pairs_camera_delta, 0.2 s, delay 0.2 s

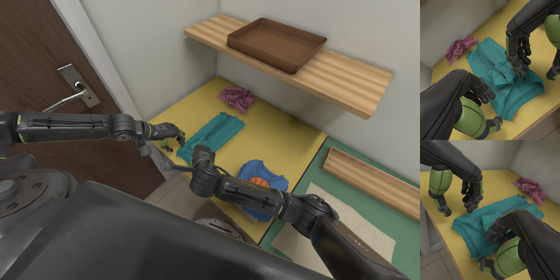R -60 83 602, -27 41 87, 17 -87 46, 32, tips 15 23 124, 21 70 126, 4 71 125, -12 71 121, -28 73 109. L -137 25 639, 13 57 81, -79 55 -26, 32, tips 15 -23 124, 21 -70 125, 4 -70 125, -12 -71 122, -28 -73 110. Base. Head 20 56. Camera 600, 0 -56 -83

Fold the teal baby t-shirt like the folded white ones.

R: position x=+1 y=+0 z=+1 rotation rx=-0.1 ry=+0.0 rz=-0.2 thumb thumb_x=+0 thumb_y=+0 thumb_z=+0 index index_x=+0 index_y=+0 index_z=+0 ring ring_x=+0 ring_y=+0 ring_z=+0 little little_x=+0 little_y=+0 little_z=+0 | L: position x=+1 y=+0 z=-1 rotation rx=-0.1 ry=+0.0 rz=+0.0 grip=+1 thumb thumb_x=+0 thumb_y=+0 thumb_z=+0 index index_x=+0 index_y=+0 index_z=+0 middle middle_x=+0 middle_y=+1 middle_z=+0 ring ring_x=+0 ring_y=+0 ring_z=+0 little little_x=+0 little_y=+0 little_z=+0 | base forward=+0 left=+0 turn_left=+0.0
